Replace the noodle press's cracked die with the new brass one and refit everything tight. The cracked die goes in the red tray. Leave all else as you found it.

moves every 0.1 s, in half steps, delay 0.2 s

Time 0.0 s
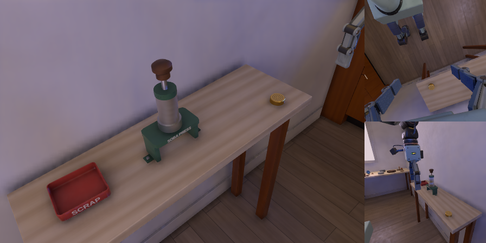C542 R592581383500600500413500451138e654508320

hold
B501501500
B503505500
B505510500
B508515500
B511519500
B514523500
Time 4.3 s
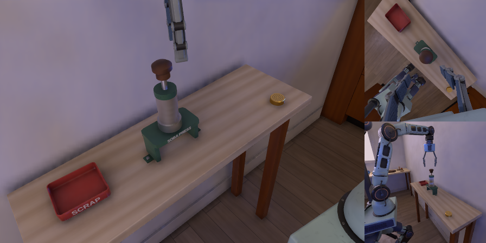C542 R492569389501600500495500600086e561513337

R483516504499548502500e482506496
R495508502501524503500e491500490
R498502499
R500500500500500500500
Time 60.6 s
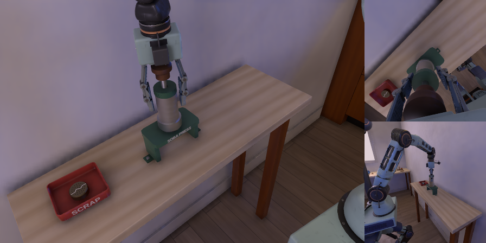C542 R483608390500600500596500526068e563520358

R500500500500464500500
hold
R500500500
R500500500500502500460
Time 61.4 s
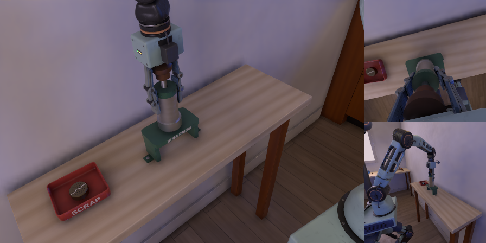C542 R483608391500600500578500563053e564521361

R498500499500500500490
R498500499500500500490
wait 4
R498500499500530500500
R498500499500564500500
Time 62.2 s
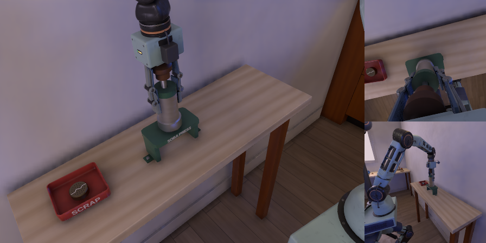C542 R483608391500600500578500563053e564521361

R498500499500586500500
R498500499500602500500
R498500499500608500500
R500498500500608500500
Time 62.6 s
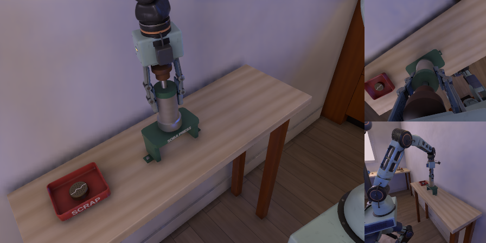C542 R483608391500600500596500526053e563521358

R500498500502608501500
R500498500502610501500
R501498498502608501500
R501498498502608501500
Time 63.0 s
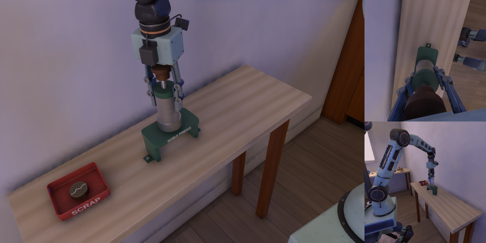C542 R483608391500600500585500447053e561519354

R501498498502608501500
R501498498502610501500
R501498498502608501500
R501496498501608498500
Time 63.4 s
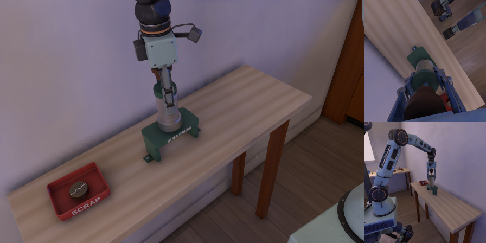C542 R483608391500600499518499402053e559518350

R501496498501608498500
R501496498501608498500
R501496498501608498500
R501496498501608498500
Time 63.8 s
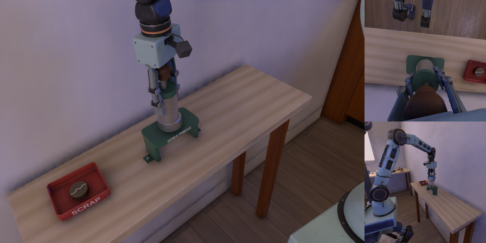C542 R483608391500600500439499421053e557518347

R499496497501608498500
R499496497501608498500
R499496497501608498500
R499496497501610498500
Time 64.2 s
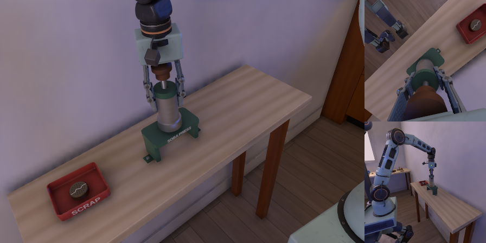C542 R483609391500600500400499491053e555517344

R499494497501610498500
R499494497500610500500
R499494497500610500500
R499494497500608500500
